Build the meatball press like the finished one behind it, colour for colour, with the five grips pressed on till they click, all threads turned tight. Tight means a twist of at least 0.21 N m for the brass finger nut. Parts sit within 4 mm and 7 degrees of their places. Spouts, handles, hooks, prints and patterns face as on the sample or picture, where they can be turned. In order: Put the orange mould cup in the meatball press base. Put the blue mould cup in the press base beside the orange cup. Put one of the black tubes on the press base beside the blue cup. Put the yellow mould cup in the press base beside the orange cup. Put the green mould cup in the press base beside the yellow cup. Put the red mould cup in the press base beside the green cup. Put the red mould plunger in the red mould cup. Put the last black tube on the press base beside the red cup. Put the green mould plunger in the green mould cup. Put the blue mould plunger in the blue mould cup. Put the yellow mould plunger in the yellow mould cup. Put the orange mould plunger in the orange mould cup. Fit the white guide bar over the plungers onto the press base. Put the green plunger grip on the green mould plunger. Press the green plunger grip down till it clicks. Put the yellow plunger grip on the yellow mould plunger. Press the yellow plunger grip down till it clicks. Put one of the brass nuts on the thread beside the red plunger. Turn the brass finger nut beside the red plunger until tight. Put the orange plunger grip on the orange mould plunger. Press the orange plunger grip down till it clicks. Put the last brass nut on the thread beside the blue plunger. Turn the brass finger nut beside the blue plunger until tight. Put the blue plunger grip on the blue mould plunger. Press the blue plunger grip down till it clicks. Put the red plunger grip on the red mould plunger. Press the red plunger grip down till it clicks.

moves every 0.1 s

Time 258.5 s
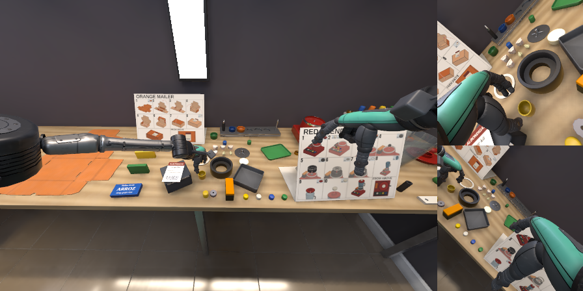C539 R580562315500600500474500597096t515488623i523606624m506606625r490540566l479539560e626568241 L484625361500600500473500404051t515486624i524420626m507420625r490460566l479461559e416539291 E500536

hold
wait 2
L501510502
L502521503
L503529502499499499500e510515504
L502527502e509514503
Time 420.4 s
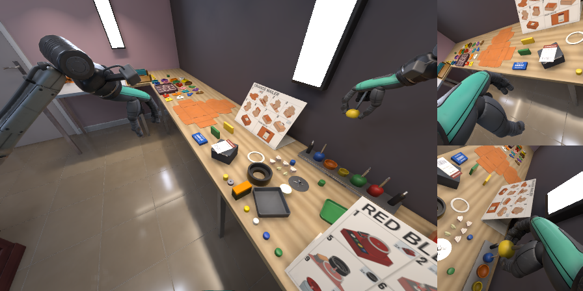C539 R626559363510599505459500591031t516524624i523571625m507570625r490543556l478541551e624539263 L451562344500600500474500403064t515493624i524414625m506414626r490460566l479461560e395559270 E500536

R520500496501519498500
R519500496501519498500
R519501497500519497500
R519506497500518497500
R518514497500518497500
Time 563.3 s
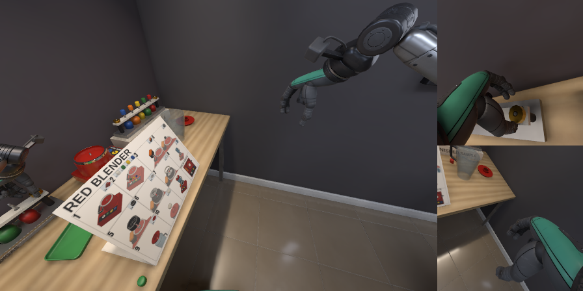C539 R561551344500600500474500597063t515507625i524585625m506585625r490540566l478539559e621539267 L335617321500600500599500515046t507488624i523427625m507428626r491459566l478461560e389576243 E500536

L499500505500461500500t521487500
L498501503499462500500t514485499
L500501500499465499500t505489499
L501500499499471499500
L502500499499479500500t493502501
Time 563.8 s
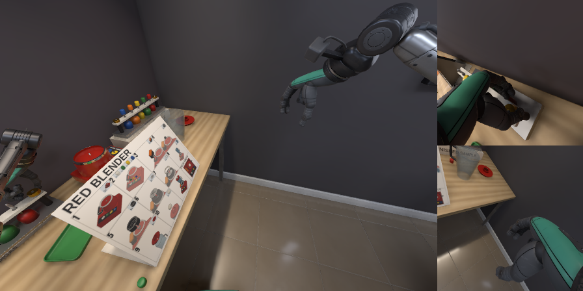C539 R561551344500600500474500597063t515507625i524585625m506585625r490540566l478539559e622539266 L335617322500600500574500567030t525473624i523427625m507428626r491459566l478461560e397572263 E500536

L502500500499487500500t492506501
L501500500t492506501
Lt494504500m499501499
Lt495502500
Lt496501499
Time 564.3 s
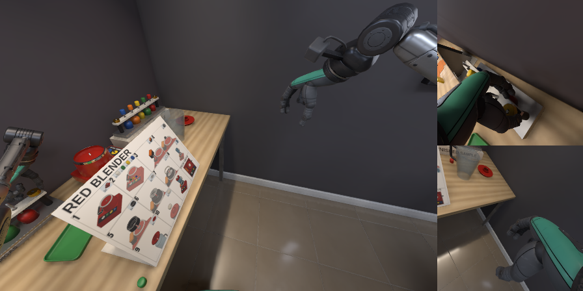C539 R561551344500600500474500597063t515507625i524585625m506585625r490540566l478539559e622539266 L335617322500600500569500573038t516480625i523427625m507426625r491459566l478461560e399569268 E500536

hold
L504500500m498502500
L506499500
L508499499500503499500t500499500m498503499
L508499497500506499500t501499501m498505499
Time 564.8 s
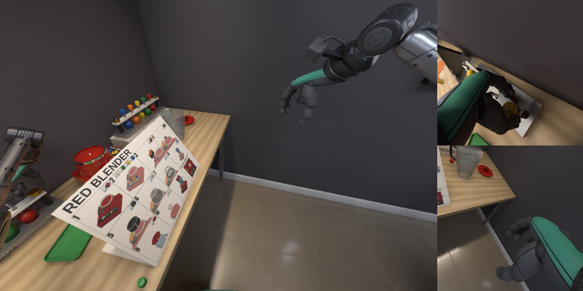C539 R561551344500600500474501597063t515507625i524585625m506585625r490540566l478539559e622539266 L337617322499600500571500571040t513480624i523427625m507423626r491459566l478461560e399570267 E500536

L509499496500509499500t502499501m498507498
L509499494500510499500m497508498
L508499495499508499500m497509498
L507499495499506499500m497510497
Lm497510497
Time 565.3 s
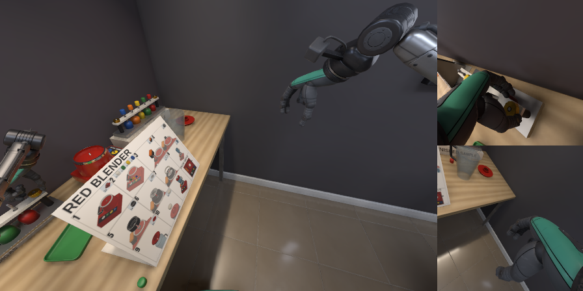C539 R561551344500600500474501597063t515507625i524585625m506585625r490540566l478539559e622539266 L339616321499600501580500560039t515480625i523427625m507424626r491459566l478461560e397575260 E500536

Lm498511497
Lt500499499m498511497
Lm498511496
Lt500498499
Lt500497499m499511496
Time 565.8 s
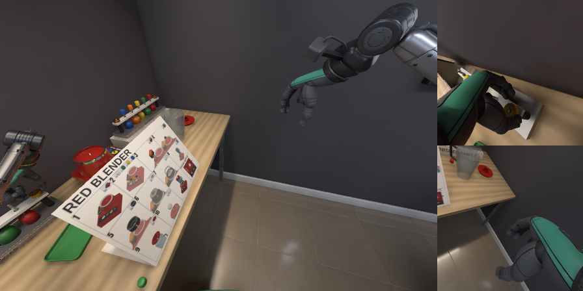C539 R561551344500600500474500597063t515507625i524585625m506585625r490540566l478539559e622539266 L339617321500600500580500560039t515481624i523427625m505426625r491459566l478461560e397575259 E500536

hold
Lt500496500
Lm501499501
Lt499497500m501493503
L500498500m501492503
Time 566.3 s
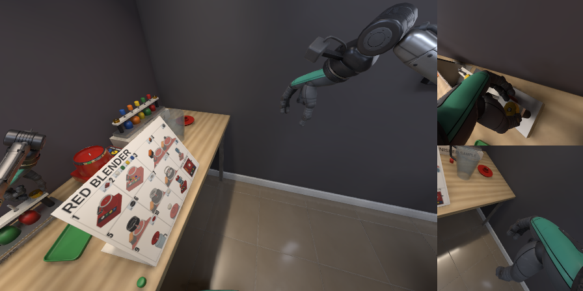C539 R561551344500600500474500597063t515507625i524585625m506585625r490540566l478539559e622539266 L339616321500600500580500560034t516479624i523427625m506432624r491459566l478461560e396575259 E500536

L500497500
L502496500
L503496500t499498500
L504498499
L504499498
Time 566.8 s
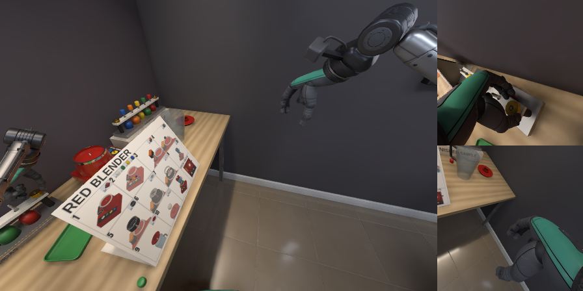C539 R561551344500600500474500597063t515507625i524585625m506585625r490540566l478539559e622539266 L341615321500600500580500560035t515478624i523427625m506427625r491459566l478461560e396575259 E500536

L504501497
L504500497t499500500
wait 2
L500500500t500501500
Lt501501500
hold
L501500501
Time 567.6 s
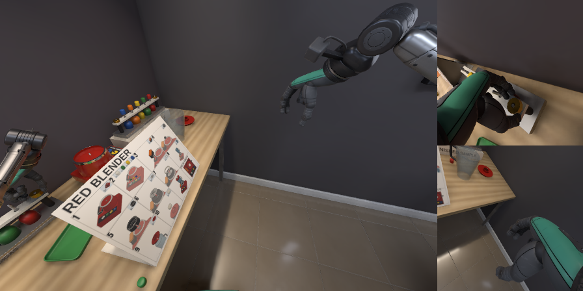C539 R561551344500600500474500597063t515507625i524585625m506585625r490540566l478539559e622539266 L342615320500600500580500560036t515479624i523427625m506427625r491459566l478461560e396576258 E500536

L501501501i500501500m500501500
L501501501t500495500i500505500m500505500
hold
Lt500495500i500505500m500505500
Lt500496500i500505500m500504500
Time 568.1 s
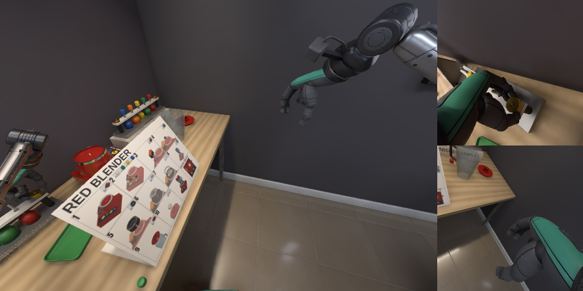C539 R561551344500600500474500597063t515507625i524585625m506585625r490540566l478539559e622539266 L342616321500600500580500560027t515474625i523433626m506433626r491459566l478461560e397576258 E500536

Lt500497499i500501499m500501499
Lt501491498i500503499m500503498r500500498l501499498
Lt501485496i499506498m500506497r500500497
Lt501484495i499507498l501500497
L500499499500505500500t501484495i499508498m500508498r499500497l500500498
L499499499500512500500r499500497l500500498
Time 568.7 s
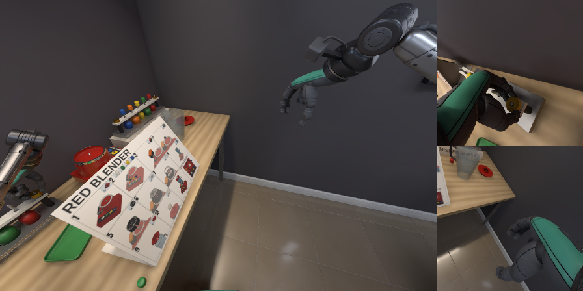C539 R561551344500600500474500597063t515507625i524585625m506585625r490540566l478539559e622539266 L342616320500600500582500557023t515472624i524434625m506435625r490460562l479460556e396577257 E500536

L499499499500522500500r500500497l500500498
L499498500501531500500t501484496r500500497l500499498
L499499500501535500500m500506498l500499498
L499499500501535500500r500499497l500499498e486497462
L499499500501532501500
